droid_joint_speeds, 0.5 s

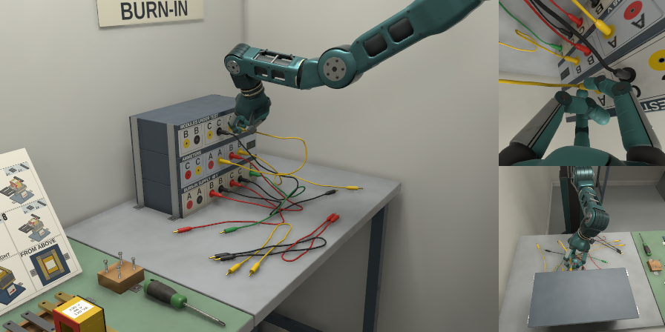R joints -6 49 48 -25 -107 3, 687 -40 1061, 54 -36 -76, 84 23 49, 19, tips 0 30 106, 11 6 150, -10 6 150. Torso joints 836. Base. Camera -130 1079 1441, 55 -77 -34, -82 -58 -1

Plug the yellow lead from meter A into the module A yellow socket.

[0.01, 0.01, -0.01, 0.00, 0.00, -0.01, 0.87, 0.000, 0.000, 0.000, 0.000, 0.000, 0.000, 0.000, 0.000, 0.000, 0.000, 0.000, 0.000, 0.000]
